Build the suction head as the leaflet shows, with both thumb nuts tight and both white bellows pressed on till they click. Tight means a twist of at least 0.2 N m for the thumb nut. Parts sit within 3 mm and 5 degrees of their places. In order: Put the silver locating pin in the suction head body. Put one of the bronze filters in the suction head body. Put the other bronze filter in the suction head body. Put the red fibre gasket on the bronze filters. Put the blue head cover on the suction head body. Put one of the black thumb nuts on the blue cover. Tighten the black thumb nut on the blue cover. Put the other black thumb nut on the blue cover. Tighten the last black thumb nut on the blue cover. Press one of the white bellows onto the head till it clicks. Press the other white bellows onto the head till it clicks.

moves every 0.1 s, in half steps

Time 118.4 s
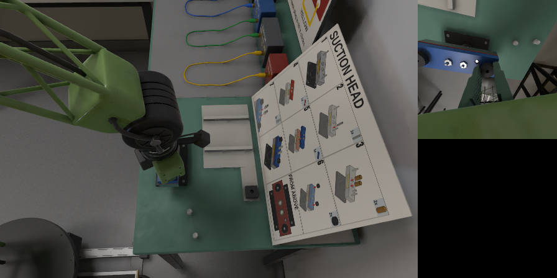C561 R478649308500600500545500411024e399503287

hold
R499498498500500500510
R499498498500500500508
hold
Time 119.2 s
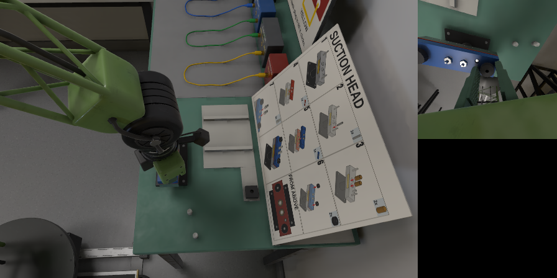C561 R478649307500600500555500417032e399503287

R500500500500424500500
R500500500500422500500
R500500500500420500500
R500500500500420500500
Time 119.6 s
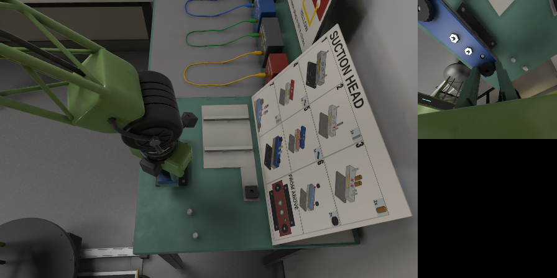C561 R478648307500600500593500463032e399503287

R500500500500422500500
R500500500500422500500
R500500500500422500500
R500500500500422500500
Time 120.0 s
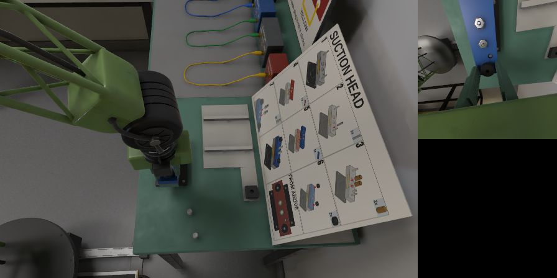C561 R478649307500600500598500522032e399503287

R500500500500420500500
R500500500500420500500
R500500500500422500500
R500500500500422500500
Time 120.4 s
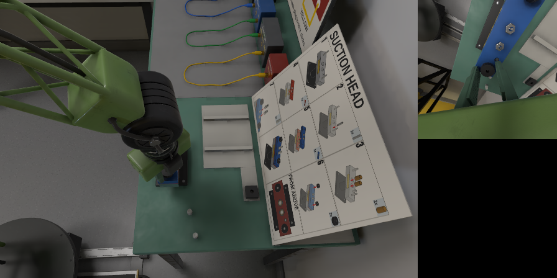C561 R478649307500600500567500574032e399503287

R500500500500420500500
R500500500500420500500
R500500500500422500500
R500500500500422500500
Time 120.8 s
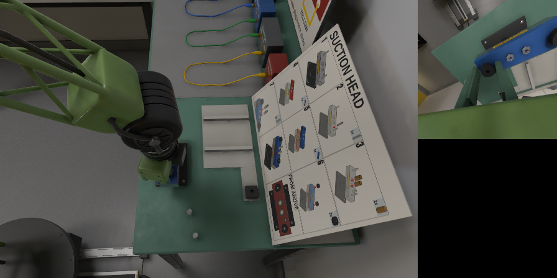C561 R478649307500600500513500599032e399503287

R500500500500422500500
R500500500500422500500
R500500500500420500500
R500500500500420500500
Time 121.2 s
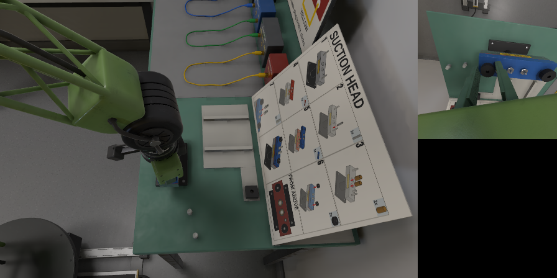C561 R478649307500600500453500588032e399503287

R500500500500422500500
R500500500500422500500
R500500500500422500500
R500500500499420498500
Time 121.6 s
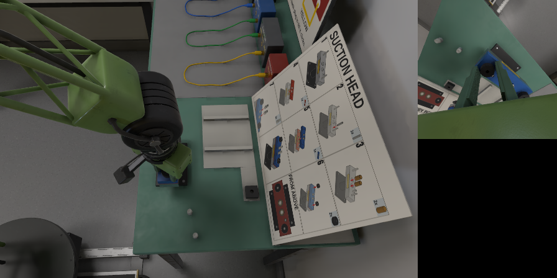C561 R478649307500600500415500553032e399503287

R500500500499420498500
R500498500500422500500
R500500500500422500500
R500500500500422500500
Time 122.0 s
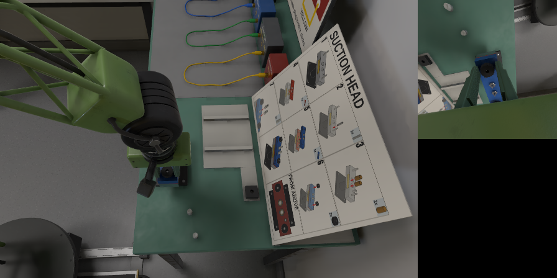C561 R478648307500600500400500494032e399503287

R500500500500420500500
R502500499500420500500
R500500500500422500500
R500500500500422500500
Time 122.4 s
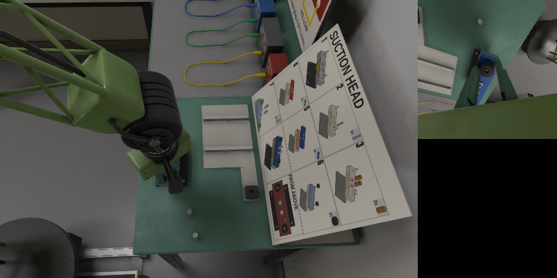C561 R478648307500600500426500432032e399503287

R500500500500422500500
R500500500500422500500
R500500500500420500500
R500500500500426500500
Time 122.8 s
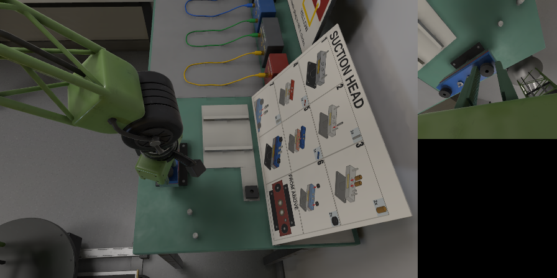C561 R478648307500600500479500402032e399503287

R500500500500456500500
R500500500500486500500
hold
R500500500500500500500
hold
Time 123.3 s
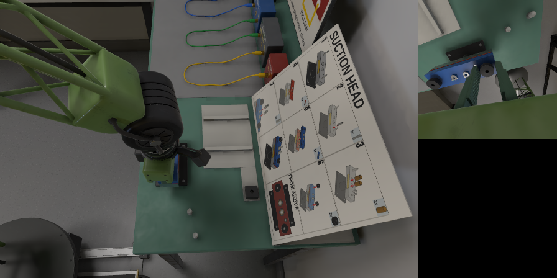C561 R478649307500600500499500400032e399503287

R500500500500500500468
hold
hold
hold
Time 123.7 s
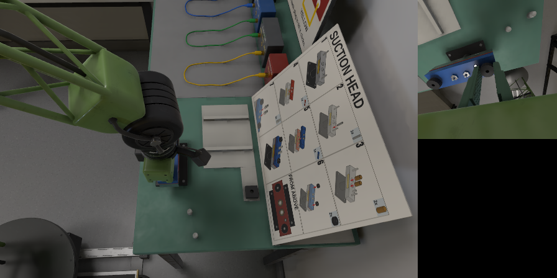C561 R478649308500600500499500400024e399503287

hold
hold
R500500500500506500500
R500500500500534500500
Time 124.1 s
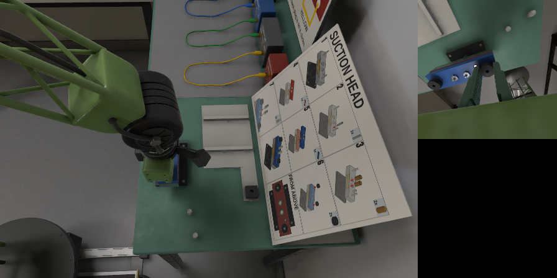C561 R478649308500600500493500400024e399503287

R499500498500564500500
R499500498500576500500
R499500498500578500500
R500500500500580500500
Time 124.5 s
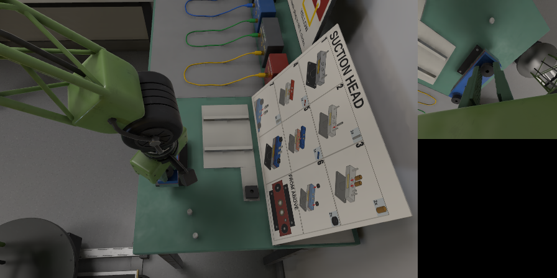C561 R478649308500600500440500420024e399503287

R500500500500580500500
R499500498500580500500
R499500498500580500500
R499500498500578500500
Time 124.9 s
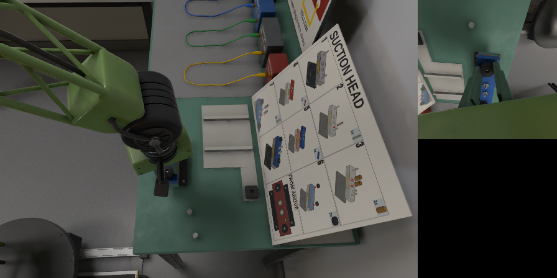C561 R478649308500600500405500470024e399503287

R500500500500578500500
R500500500500580500500
R500500500500580500500
R499500498500578500500
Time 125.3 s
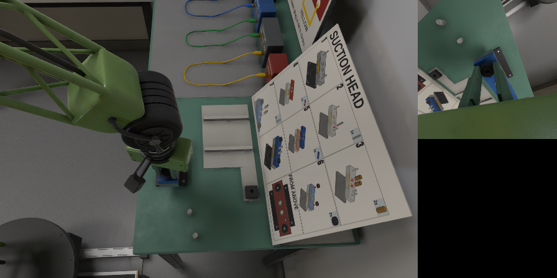C561 R478649308500600500405500530024e399503287

R500500500500578500500
R500500500500580500500
R500500500500580500500
R500500500500578500500
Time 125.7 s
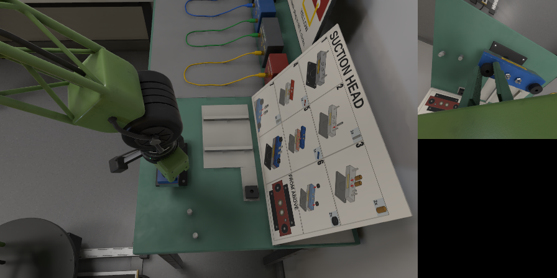C561 R478649308500600500439500579024e399503287

R500500500500578500500
R500500500500580500500
R500500500500580500500
R500500500500578500500
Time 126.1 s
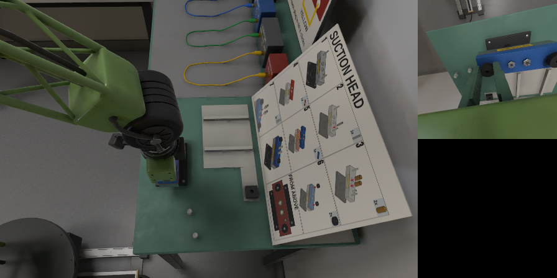C561 R478649308500600499495501600024e399503287

R500500500502578499500
R500500500502580499500
R500500500500580500500
R500500500500578500500
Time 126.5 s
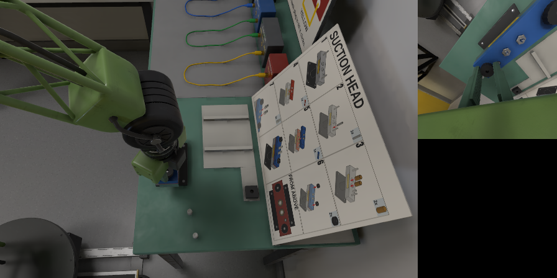C561 R478649308500600499553501585024e399503287

R500500500502578499500
R500500500502580499500
R500500500502580499500
R500500500502578499500
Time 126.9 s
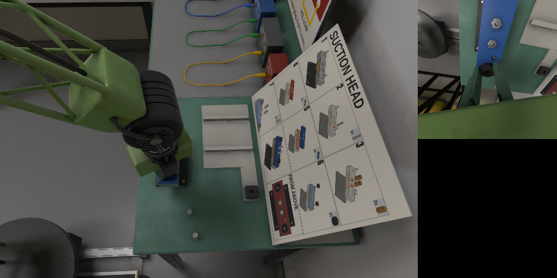C561 R478649308500600499592501539024e399503287

R500500500502578499500
R500500500502580499500
R500500500500580500500
R500500500500578500500
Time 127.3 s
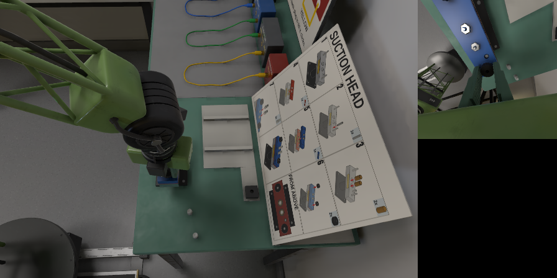C561 R478649308500600500598500479024e399503287

R499500498499578498500
R499500498499580498500
R499500498500580500500
R499500498500578500500
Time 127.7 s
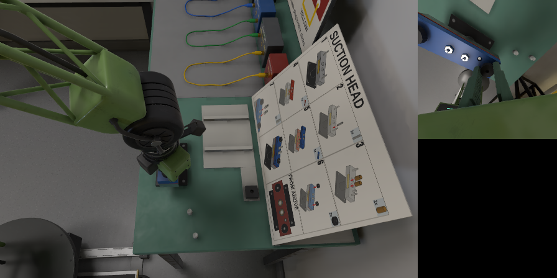C561 R478649308500600500568500427024e399503287

R499500498499572498500
R499500498499546498500
hold
hold
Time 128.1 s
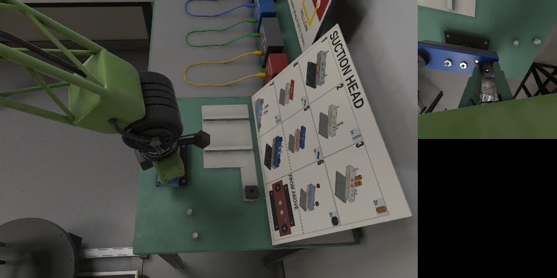C561 R478649308500600500545500411024e399503287

hold
R499500498500498500510
R499500498500498500508
hold
hold
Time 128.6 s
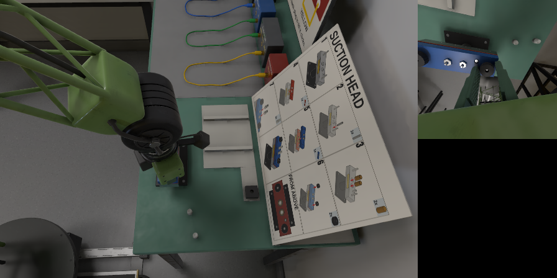C561 R478649307500600501545501411032e399503287

R502500499499482498500
R501500502499450498500
R501500502500428500500
R500500500500422500500
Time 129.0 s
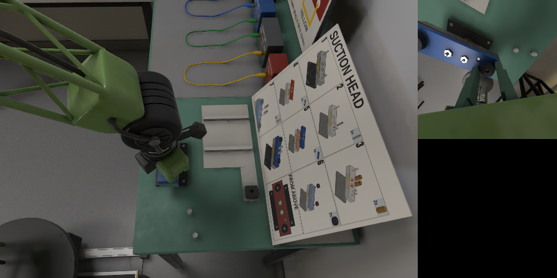C561 R478649308500600500572500430032e399503287

R500500500500420500500
R500498500500420500500
R500500500500422500500
R500500500500422500500
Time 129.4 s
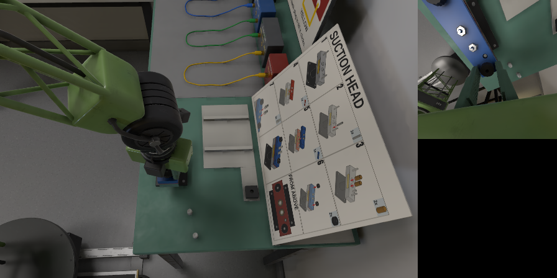C561 R478649307500600500599500484032e399503287

R500500500500420500500
R500500500500420500500
R500500500500422500500
R500500500500422500500
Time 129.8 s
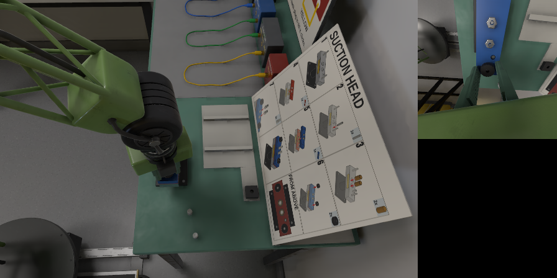C561 R478649307500600500590500544032e399503287

R500500500500422500500
R500500500500422500500
R500500500500420500500
R500500500500420500500
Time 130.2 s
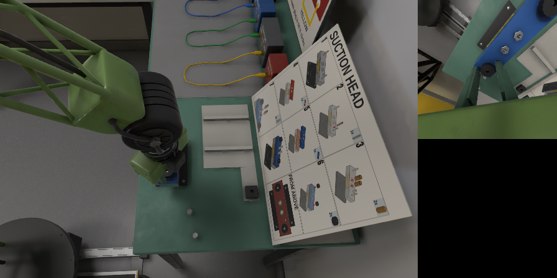C561 R478649307500600500549500587032e399503287

R500500500500422500500
R500500500499422498500
R500500500499420498500
R500500500500420500500
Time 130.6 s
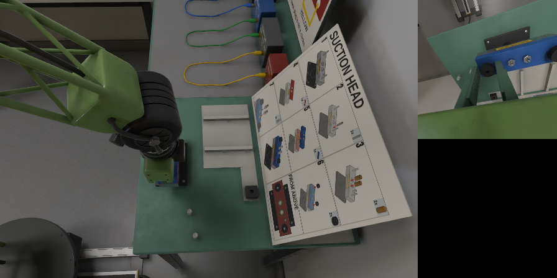C561 R478649307501600500489500599032e399503287

R500500500498422501500
R500500500500422500500
R500500500500422500500
R502500499500422500500
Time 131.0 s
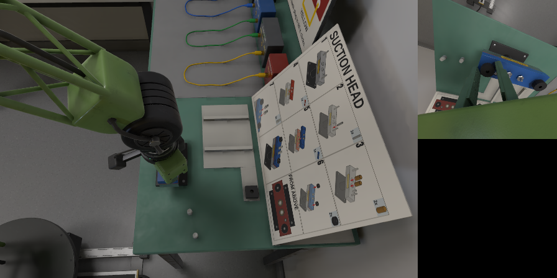C561 R478649307500600500441500580032e399503287

R500500500500420500500
R500500500500420500500
R500500500500422500500
R500500500500422500500
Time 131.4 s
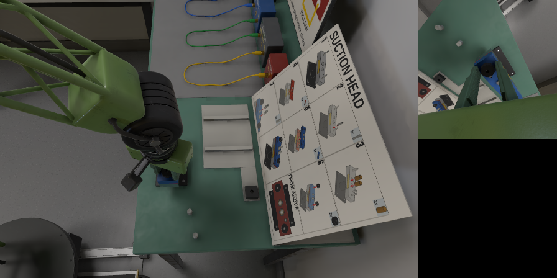C561 R478649307500600500403500525032e399503287

R500500500500422500500
R500500500500420500500
R500500500500420500500
R500500500500422500500
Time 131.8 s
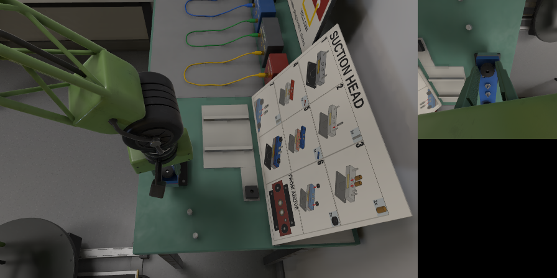C561 R478649307500600500407500464032e399503287

R500500500500422500500
R500500500499422498500
R500500500499420498500
R498500501500420500500
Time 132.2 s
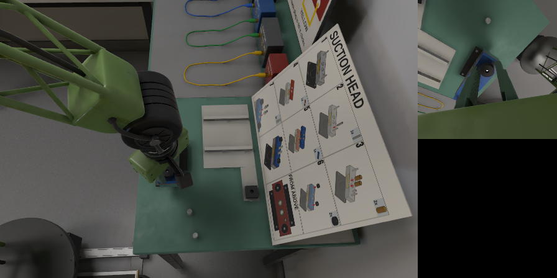C561 R478649307500600500444500417032e399503287

R500500500500422500500
R500500500500422500500
R500500500500440500500
R500500500500472500500
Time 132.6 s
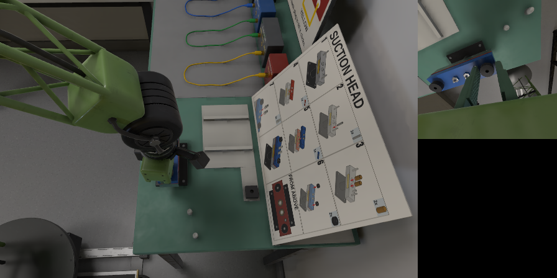C561 R478649307500600500492500400032e399503287

hold
hold
R500500500500500500468
hold
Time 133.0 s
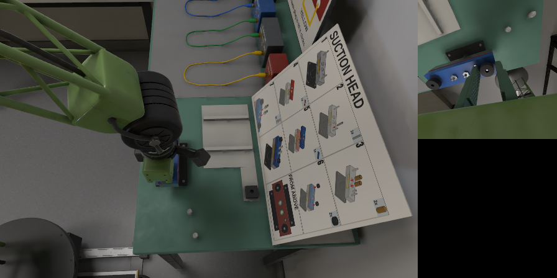C561 R478649307500600500499500400030e399503287

hold
hold
hold
hold
